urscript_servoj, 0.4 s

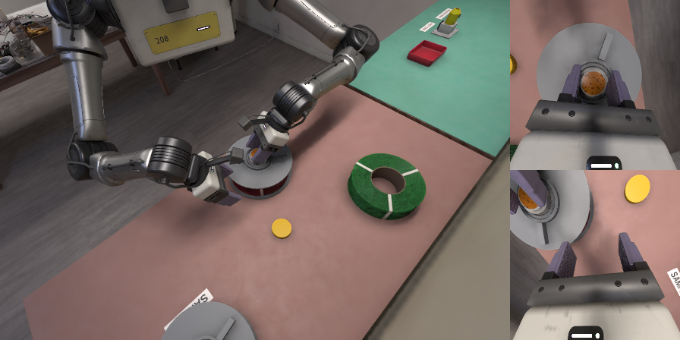R joints 45 21 -43 100 65 -90 151, 522 -40 126, 4 51 -86, 100 -10 -1, 70. L joints 53 41 -68 115 81 -65 150, 432 68 103, -4 -60 -80, -100 7 0, 43. Torso joints 379. Base. Camera 842 -57 632, -55 15 -82, 38 92 -8
servoj([0.7776, 0.3647, -0.7584, 1.7484, 1.1345, -1.5726, 2.6291]) # right
rq_move(65) # right
servoj([0.9241, 0.7214, -1.1937, 2.0147, 1.4141, -1.1262, 2.6199]) # left
rq_move(139) # left
set_torso([0.379])
set_base([0.000, 0.000, 0.0000])

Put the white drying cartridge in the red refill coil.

servoj([0.8603, 0.1759, -0.7936, 1.4182, 1.0212, -1.4447, 2.5980]) # right
servoj([0.9306, 0.7249, -1.2171, 2.0126, 1.4102, -1.1040, 2.6177]) # left
rq_move(96) # left
set_base([0.000, 0.000, 0.0001])
